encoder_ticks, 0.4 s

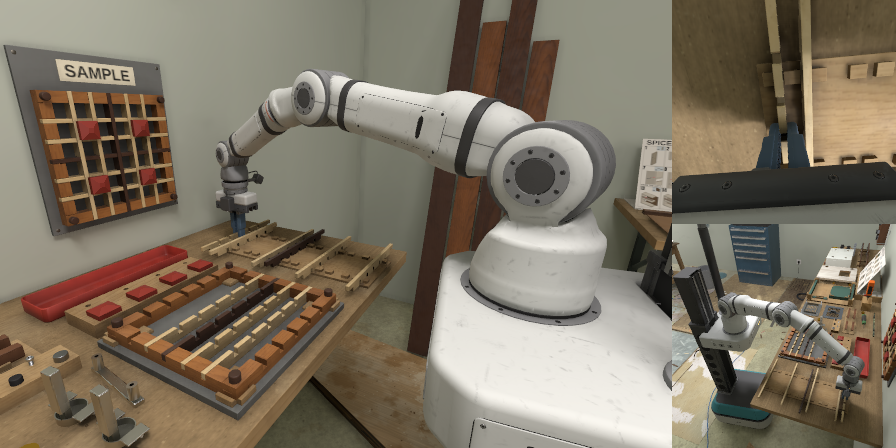R joints 25 72 44 0 63 73, 732 -312 22, 0 -1 -100, -99 14 0, 7. Torso joints 530. Base. Camera 163 481 361, 31 -90 -31, -94 -33 1
2331,2872,2553,2044,2764,2884,7,530,0,0,2048

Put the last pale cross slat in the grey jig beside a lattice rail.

2315,2782,2657,2044,2751,2900,0,530,0,0,2048
